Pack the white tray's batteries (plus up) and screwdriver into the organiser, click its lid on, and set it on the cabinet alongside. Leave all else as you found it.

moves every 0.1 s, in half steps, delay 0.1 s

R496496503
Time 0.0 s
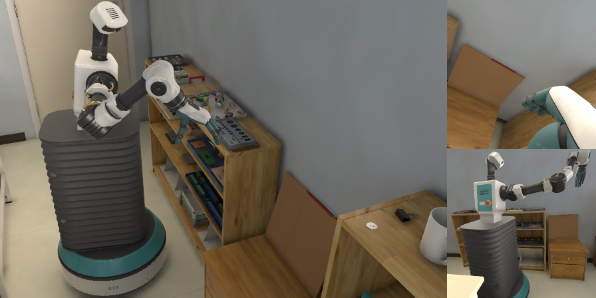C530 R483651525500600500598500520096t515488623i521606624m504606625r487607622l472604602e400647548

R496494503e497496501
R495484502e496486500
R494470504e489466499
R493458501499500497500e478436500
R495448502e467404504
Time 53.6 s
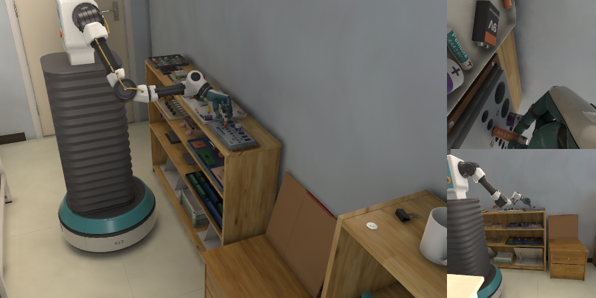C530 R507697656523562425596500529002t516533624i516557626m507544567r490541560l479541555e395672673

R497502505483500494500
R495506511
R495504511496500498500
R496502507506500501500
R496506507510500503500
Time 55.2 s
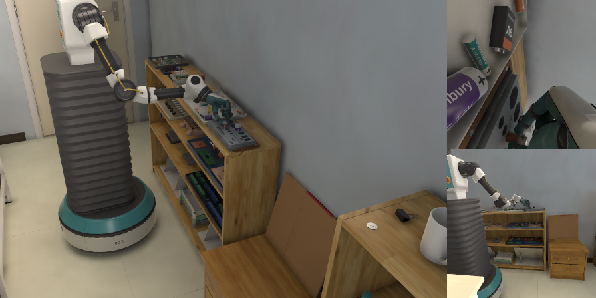C530 R506702657523562425596500529004t516532624i516558626m507544567r490541560l479541555e394674675

Rt499486500i499517499r500499503l500500502
Rt499490500i499513500m500500502r500498503l500500502
Rm500500502r500499503l500500502
Rm500500505r500500502l500500502
Rr500500502
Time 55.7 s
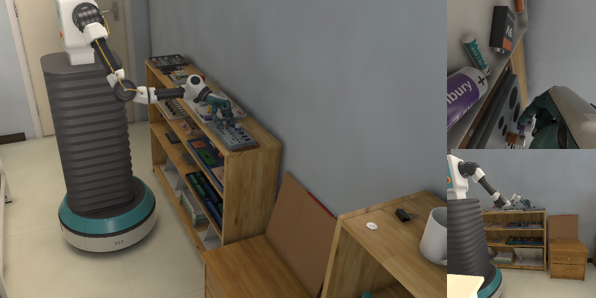C530 R506702657523562425596500529025t515519624i515575626m507543570r490540564l479540557e394674675

R497486501r500500502
R497472501l500499501
R497462514503502499500
R495462540504506500500
R495470573508512502500l501500501
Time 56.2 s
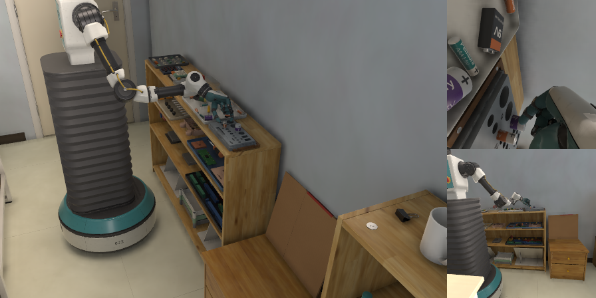C530 R506697659522563425596499528025t515519624i515575626m507543574r490540566l478539559e395673674

R491480603510518503500
R491490621512522504500
R490496627512522504500
R490498627514522503500
R488498626514522503500
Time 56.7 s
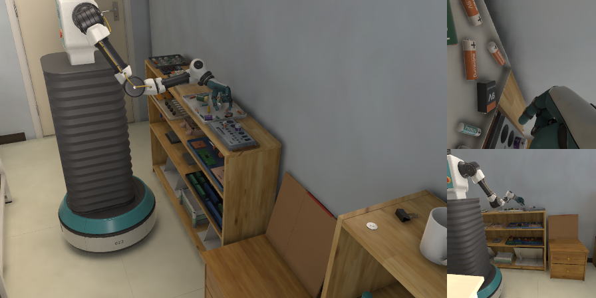C530 R504695684509570429599500513025t515519624i515575626m507543574r490540566l479539560e400676696

R488500626513524500500
R488502626513522500500
R488502622513522500500
R487502614513520500500
R489502597512518499500
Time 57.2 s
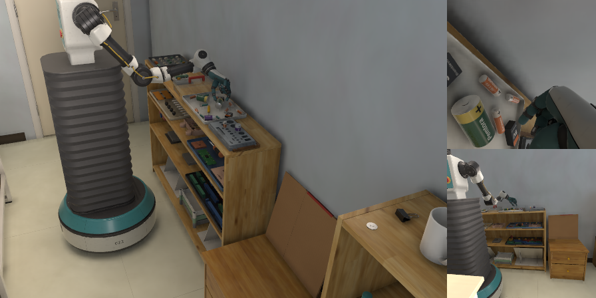C530 R502696712497577436600500496025t515519624i515575626m507543574r490540566l479539560e404672722

R492502574509514500500
R494498544505508498500
hold
R496498504
hold
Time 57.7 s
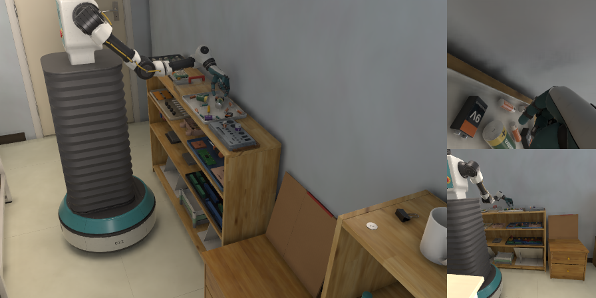C530 R500697728492581442599500486025t515519624i515575626m507543574r490540566l479539560e406667733

hold
R498518499
R499536497
R498548495
R499540497
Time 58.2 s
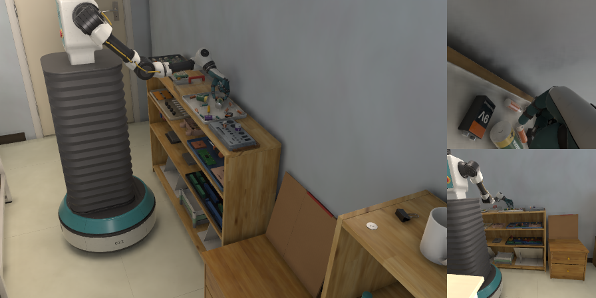C530 R500702727492581442599500486025t515519624i515575626m507543574r490540566l479539560e405667732

R498524499
R497508501
hold
hold
hold
Rt500505500i500494500
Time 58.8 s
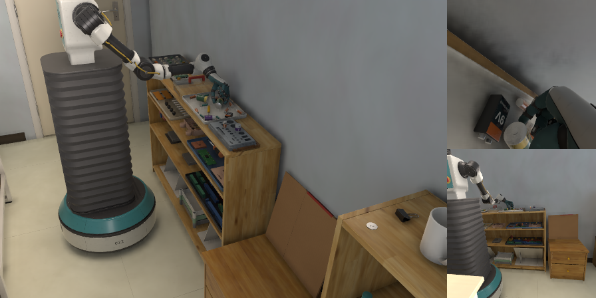C530 R500707727492581442599500486025t515519624i515575626m507543574r490540566l479539560e405668732

hold
Ri500494500
Rt500504500i500494500
Ri500494500
Rt500499500i500498499
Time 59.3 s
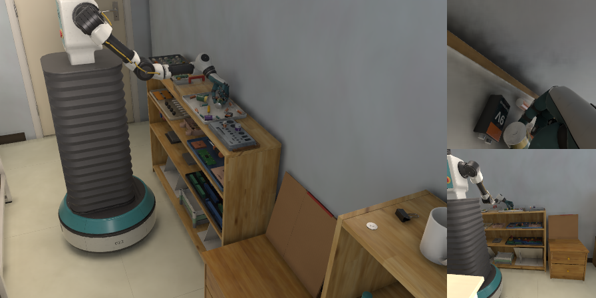C530 R500707727492581442599500486017t515524624i515568626m507543574r490540566l479539560e405668732

Rt500507499i501492498m500500499r500501499l500500499
Rt501514497i502486496m500500497r500500497l500500497
Rt502520495i503482495
Rm500500497r500500497
R498486499502500501500t502520495i503482495m500500497r500500497l501500498
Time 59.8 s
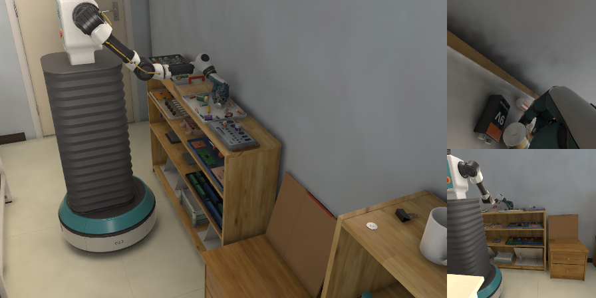C530 R500707727492581442599500486015t515524624i515566625m507544572r490540563l479540557e405668732

R497470496i502482494m500500497r500500497l501500498
R503456481512500499500m500500497r500500497l500500498
R505454458527500496500i502481494m500500497r500500497l500500498
R511458434541498494500
R511462420548498493500m500500497r500501498l500501498
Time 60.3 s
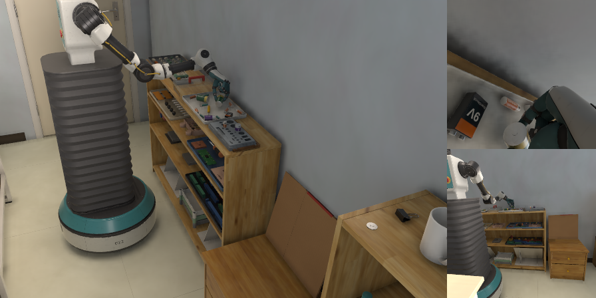C530 R501700722493587452599500486015t516525624i515566625m507544567r491540559l479540554e405669728

R514464415553498493500
R515466416552498495500m500500497r499501498l500501498
R514470418552498495500
R513472421552500495500
R513476421552500495500t500519494m500501499r500502499l500501499
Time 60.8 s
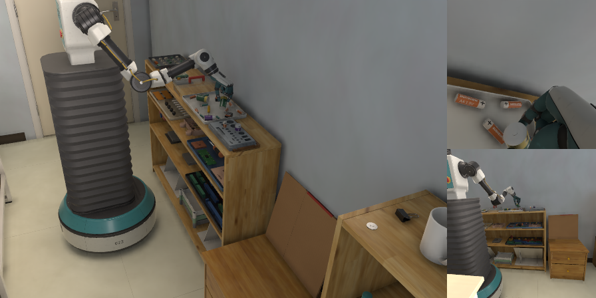C530 R505694703499600492599500488015t516525624i515566625m507544563r490541557l479541552e407672700

R513476421550498494500
R511480420550498494500
R511480420552498495500
R512484423552500495500
R513486426549500496500
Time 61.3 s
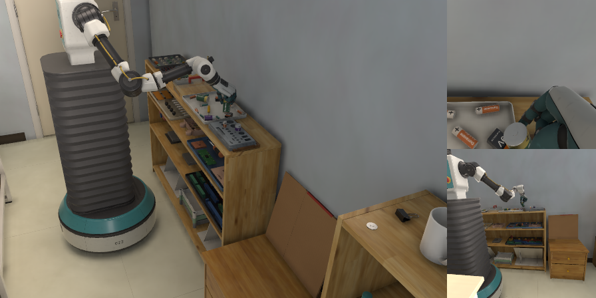C530 R509690686503594534599501490015t514525624i515566625m507545563r490542556l478542551e404661664

R512492428547500495500
R512494432543500495500
R510502445536502496500
R506512465524500496500t503519495
R501516485513500497500
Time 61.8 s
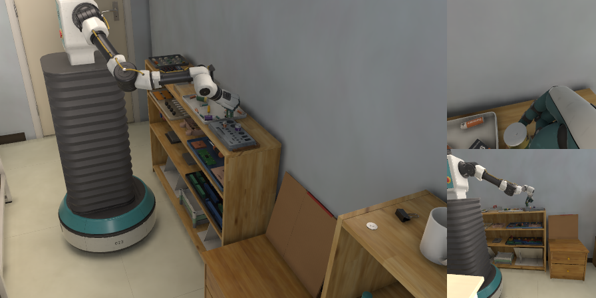C530 R512689671506577564599501490015t514525624i515566625m507545563r490542556l478542551e404648651

hold
R496500503
hold
hold
hold
hold
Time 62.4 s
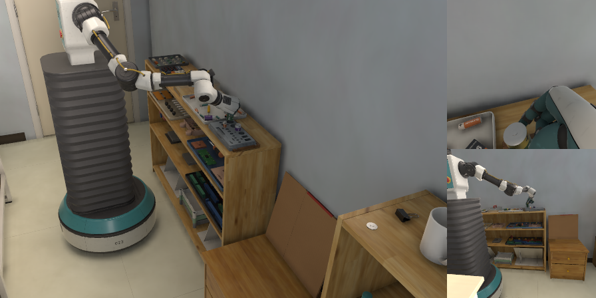C530 R513691669507575566600500490015t515525624i515566625m507545563r490542556l478542551e405648652

R497502501
R498508499496502500500
R498510499
R497504501
R497500505
R496498507503500499500
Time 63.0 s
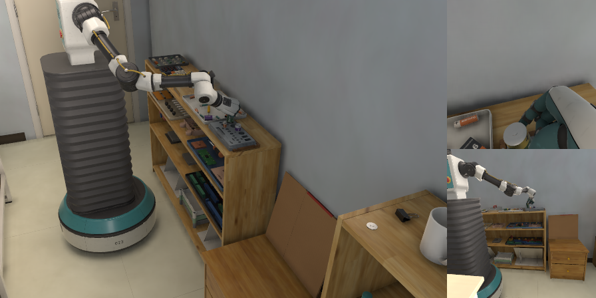C530 R513693669507576565599500489015t515525624i515566625m507545563r490542556l478542551e405649653

R495498502514500498500
R495500493526500497500
R496500489521500497500
R496500494
hold
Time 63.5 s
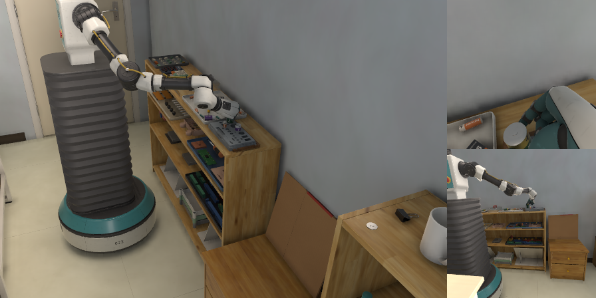C530 R513694668508567574599500489015t515525624i515566625m507545563r490542556l478542551e407648654

hold
hold
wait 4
R495494502
hold
hold
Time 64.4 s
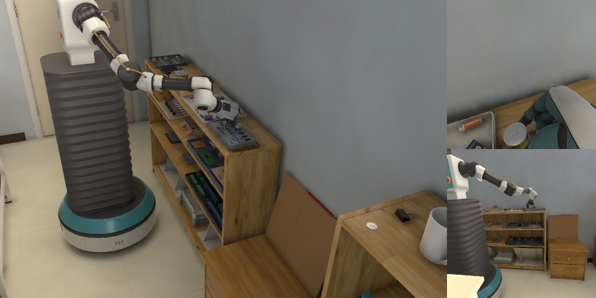C530 R513695668508567574599500489015t515525624i515566625m507545563r490542556l478542551e407648654

hold
R496500500491500500500
R496504498484500501500
R496510498483500503500
R496512500487500503500
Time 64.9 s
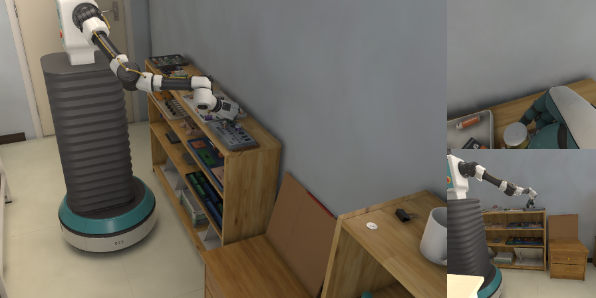C530 R513696668508570571599500489016t515525624i515566625m507545563r490542556l478542551e406648653

R496506503493500501500
hold
R496496500498500499500
hold
hold
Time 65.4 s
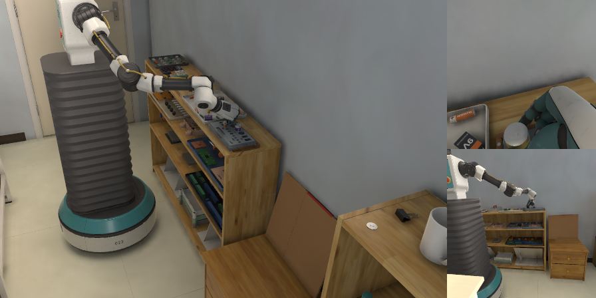C530 R513698668507574566599500489016t515525624i515566625m507545563r490542556l478542551e406650654

hold
Rt501515496i502486496
Rt501505499i501495499
Rt500499500i500501500
Rt500497500i500503500
Rt500495500i500505500
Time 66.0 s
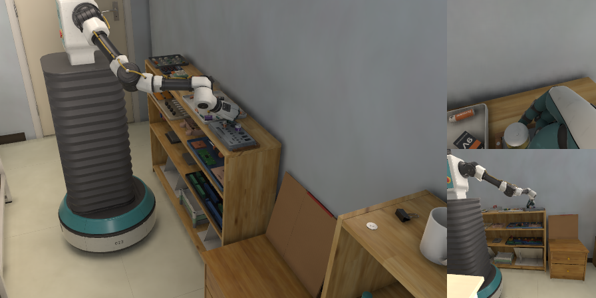C530 R512698667507575566599500489018t515523624i515568626m507545563r490542556l478542551e406650654

Rt500495500i500507500m500499505r500500503l500498504
Ri500505500m500498507r500499504l500499503
Rt500499500m499499509r500498507l501498506
R496494503t500501500m499500506r500500504l500500503
R496480503m499501504r500500504l500500503
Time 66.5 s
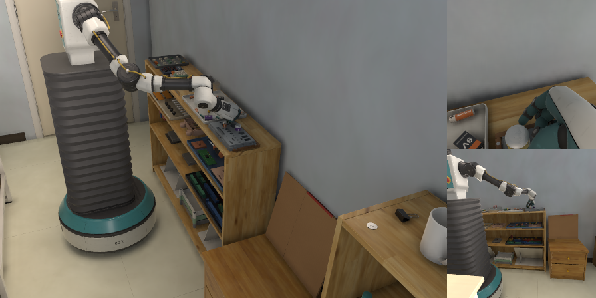C530 R512698667507575566599500489025t515518624i515574626m506543571r490541561l478540556e406649654

R496464507m500500502r500500502l500500502
R497460532496494500500m500500502
R499470564490486502500i500499500r500500502
R500488603484478501500r500500502l500500501
R501502628479474501500
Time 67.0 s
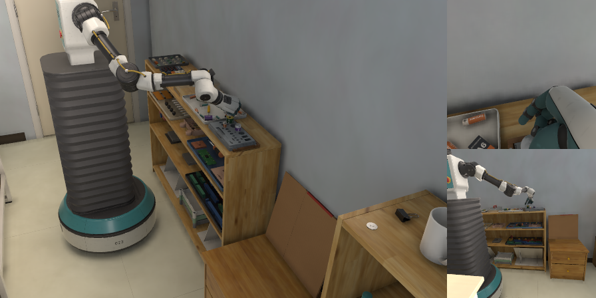C530 R512692675503577563600500495024t515519624i515574626m506543574r490541565l478540558e406649654

R500512639479470498500r500499501
R501514637477470497500l501499501
R498516633479472496500
R497516622479474496500
R496514597484480496500
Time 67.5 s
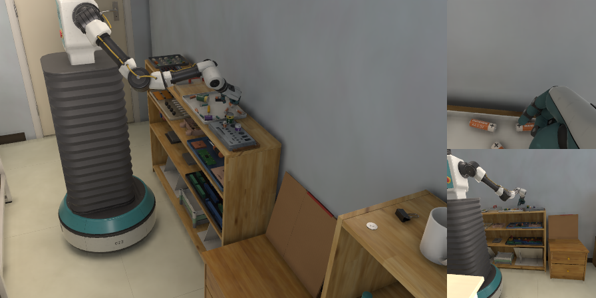C530 R513696706491587548598500518024t515519624i515574626m506543574r490540566l479539560e412660674

R498508571488484496500
R497502537
hold
hold
hold
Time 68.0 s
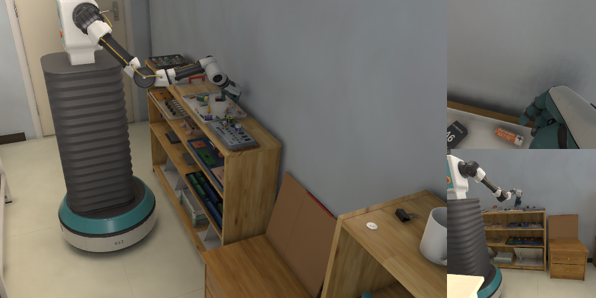C530 R513699718488590541596500527024t515519624i515574626m506543574r490540566l479539560e415662686

hold
R501502503t500505500i500494500
R505506503
R509508504i500494500
R507510504t500504500i500495500
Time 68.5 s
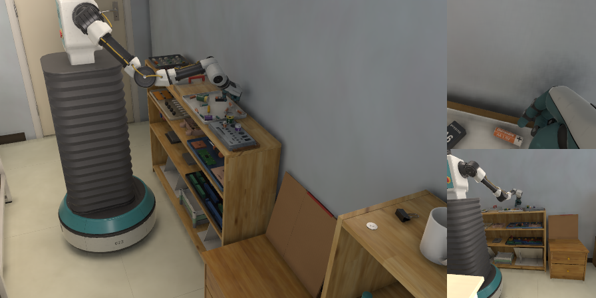C530 R514700718488590541596500527018t515523624i515570626m506543574r490540566l479539560e416662687

R505516503
R502522501t500503500
R496524500i500495499r500500499
R489522499t500507499i501491498m500500498r500500498l500501498
R486520497t500501500i500501500m500501500r499500500l500501500
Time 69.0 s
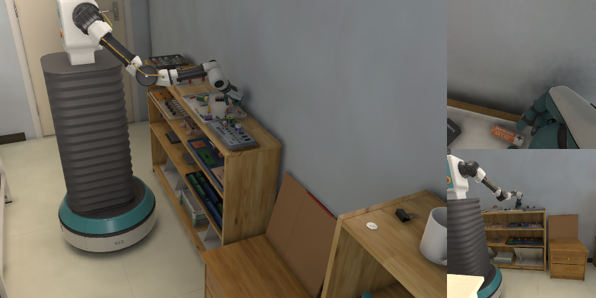C530 R515705718488590541596500527011t515527624i515564625m506543574r490540566l479539560e417661690

R486516497i500503500m500500501
R487510498i499506501r500500501l500500501
hold
Ri499501500
hold
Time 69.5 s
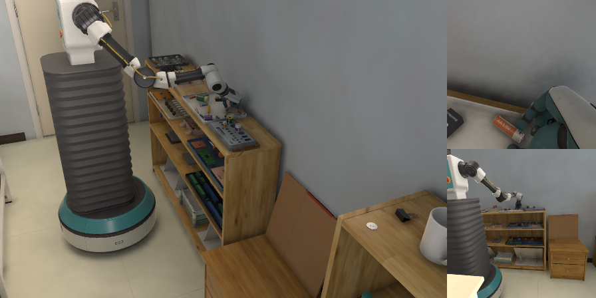C530 R513708717489590541596500527010t515529624i515565625m506543575r490540566l479540560e415663689

hold
Rt499504500i500496500
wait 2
Rt500504500i501496500
Rt499504500i500496500
Ri500496500
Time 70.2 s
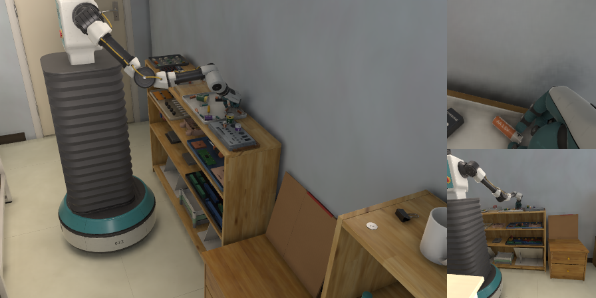C530 R513708717488590541596500527005t516532624i516561625m506543575r490540566l479540560e415663689

Rt499502499i500498499
Rt500506498i501495498m500500498r500500498l500500498
Rt500507498i501494498m500500497r500500497
Rt500508498l501500497
R497486501498500499500t500507498m500500497r500500497
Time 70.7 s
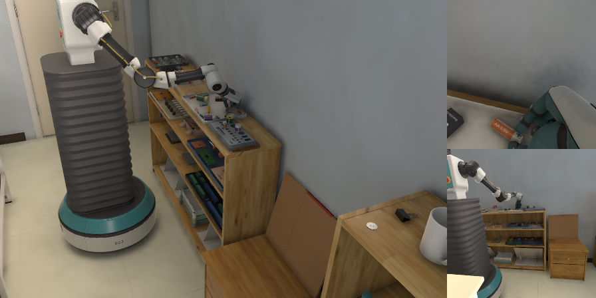C530 R513708717488590541596500527003t516533624i516559625m506543573r490540564l478540558e415663689

R498468499m500500497r500500497l501501498
R498446481488498496500t500505499m500500497l500500498
R496428449473494491500t500503499i500497499m500500497r500501497l500500498
R494422419456490485500m500500497r500501498l500500498
R494424396445488481500t501503499m500500498l500501499
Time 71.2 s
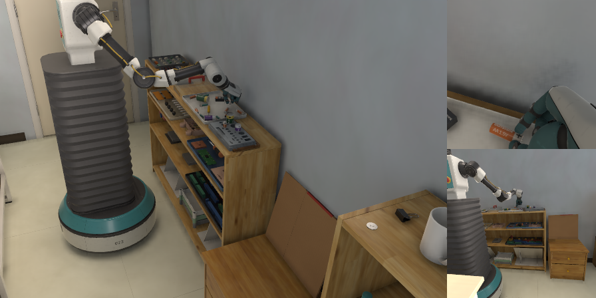C530 R513699711491595530596500529002t515534624i516558625m506544569r490540560l479540555e415662686

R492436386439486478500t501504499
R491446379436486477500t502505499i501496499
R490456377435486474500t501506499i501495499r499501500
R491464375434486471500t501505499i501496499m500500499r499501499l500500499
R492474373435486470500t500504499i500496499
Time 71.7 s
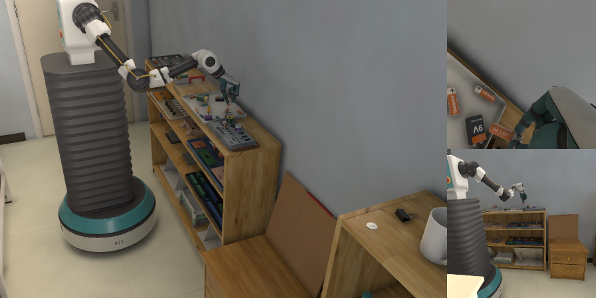C530 R512686680509597479592500540001t516535624i516559625m506544567r490541559l478541554e411660673

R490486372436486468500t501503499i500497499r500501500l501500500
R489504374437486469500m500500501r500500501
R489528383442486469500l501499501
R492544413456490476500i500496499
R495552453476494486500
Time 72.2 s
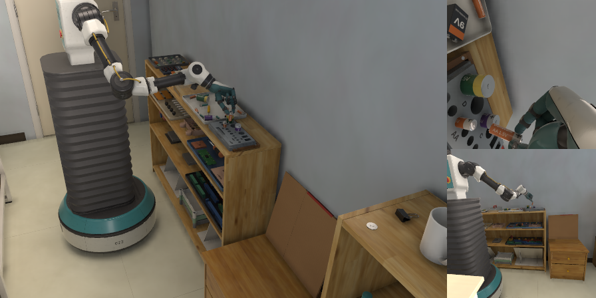C530 R511686649536569438586500550001t516535624i516559625m506544567r490542560l479540554e397659655

R497542483490496493500
R498522499
hold
hold
hold
